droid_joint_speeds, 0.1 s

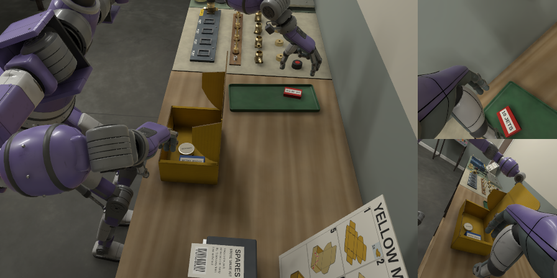R joints 142 105 -98 111 132 -82 -63, 342 -364 201, 5 17 -98, 31 93 18, 62, tips 15 9 124, 21 86 125, 4 85 125, -13 86 121. L joints 119 30 -91 65 72 -54 29, 712 145 112, 0 0 -100, -98 20 0, 83, tips 15 2 124, 23 -96 125, 6 -95 125, -10 -40 66. Torso joints 367. Base. Camera 504 -894 813, -5 70 -71, 100 9 1

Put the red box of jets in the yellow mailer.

[0.00, -0.01, 0.00, 0.00, 0.00, 0.00, 0.00, 0.35, 0.000, 0.000, 0.000, 0.000, 0.000, 0.000, 0.000, 0.000, 0.000, 0.000, 0.000, 0.000, -0.13, -0.01, -0.01, -0.04, -0.07, 0.11, 0.01, 0.16, 0.001, -0.019, 0.000, 0.001, 0.010, 0.000, 0.000, 0.000, 0.000, 0.000, 0.000, 0.000, 0.000, 0.000, 0.000, 0.00]
